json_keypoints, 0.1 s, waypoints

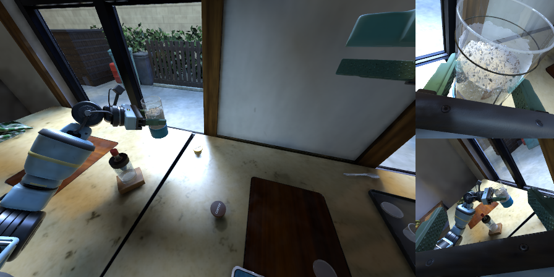R 424 -135 472, 56 83 -7, 76 -54 -36, 110. L 665 254 220, 61 -71 -35, -76 -65 1, 66. Base. Head 7 39. Camera 223 11 497, 77 9 -63, 12 -99 0
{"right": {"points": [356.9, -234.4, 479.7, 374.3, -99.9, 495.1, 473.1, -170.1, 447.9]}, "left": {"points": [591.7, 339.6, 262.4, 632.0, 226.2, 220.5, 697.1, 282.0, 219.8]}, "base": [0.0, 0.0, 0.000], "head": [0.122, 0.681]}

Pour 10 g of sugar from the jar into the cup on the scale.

{"right": {"points": [356.3, -234.8, 479.9, 373.8, -100.4, 495.2, 472.4, -170.7, 447.8]}, "left": {"points": [588.3, 327.5, 264.1, 628.9, 216.1, 222.1, 687.5, 262.9, 221.5]}, "base": [0.0, -0.2, 0.000], "head": [0.118, 0.684]}
